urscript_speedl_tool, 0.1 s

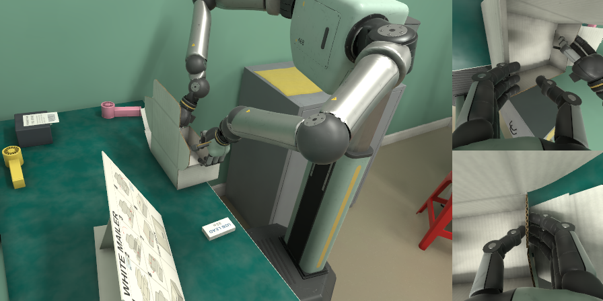R -137 775 1144, -47 85 -24, -47 -1 88, 1, tips 0 -10 145, 23 11 146, 0 9 147, -23 8 147. L 14 712 1000, -32 79 52, -40 -61 68, 27, tips 0 24 145, 23 -21 147, 0 -21 146, -23 -21 146. Base. Camera 1622, 7 57 82, 99 -12 0

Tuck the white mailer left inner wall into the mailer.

speedl(in_tool([0.000, 0.003, 0.003, 0.00, 0.00, 0.00]), a=5) # right
rq_move(245) # right
set_thumb([0.000, -0.030, 0.001]) # right
set_index([0.000, 0.021, -0.001]) # right
set_middle([0.000, 0.022, 0.000]) # right
set_ring([0.000, 0.022, -0.001]) # right
speedl(in_tool([0.000, 0.000, 0.000, 0.00, 0.00, 0.00]), a=5) # left
rq_move(181) # left
set_thumb([0.000, 0.000, 0.000]) # left
set_index([0.000, 0.000, 0.000]) # left
set_middle([0.000, 0.000, 0.000]) # left
set_ring([0.000, 0.000, 0.000]) # left
set_base([0.000, 0.000, 0.00])
